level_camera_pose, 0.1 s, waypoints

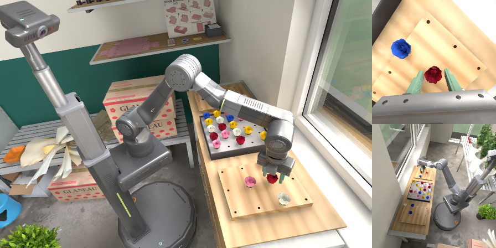R 244 679 493, 8 99 9, 79 0 -61, 49. Base. Camera 751, -8 62 78, 99 12 0
R561670373508599509579500439049 B500500500

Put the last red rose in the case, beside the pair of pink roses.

R561673373507599509579500438041
